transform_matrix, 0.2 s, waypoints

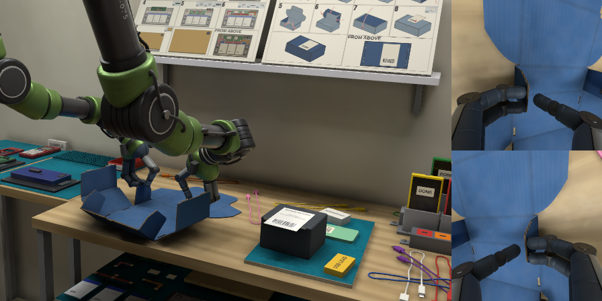R 563 -76 870, 7 28 -96, -1 -96 -28, 10, tips 0 -18 129, 12 9 125, -12 9 125. L 571 102 871, 5 -29 -96, -5 -96 28, 10, tips 0 18 129, 12 -10 126, -12 -9 125. Base. Camera -387 -789 1308, 81 53 -24, 56 -83 5
right matrix: 0.998 -0.014 0.067 0.563 -0.032 -0.961 0.275 -0.076 0.060 -0.277 -0.959 0.870; gripper: 0.010; thumb: 0.000 -0.018 0.129; index: 0.012 0.009 0.125; middle: -0.012 0.009 0.125
left matrix: 0.998 -0.054 0.045 0.571 -0.039 -0.958 -0.286 0.102 0.059 0.283 -0.957 0.871; gripper: 0.010; thumb: 0.000 0.018 0.129; index: 0.012 -0.010 0.126; middle: -0.012 -0.009 0.125
base: 0.000 0.000 0.000

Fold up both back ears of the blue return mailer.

right matrix: 0.985 0.040 0.167 0.564 -0.036 -0.902 0.429 -0.034 0.168 -0.429 -0.888 0.836; gripper: 0.016; thumb: 0.000 -0.017 0.129; index: 0.012 0.016 0.130; middle: -0.012 0.014 0.132
left matrix: 0.985 -0.107 0.135 0.569 -0.037 -0.897 -0.441 0.060 0.168 0.430 -0.887 0.836; gripper: 0.016; index: 0.012 -0.017 0.130; middle: -0.012 -0.014 0.131
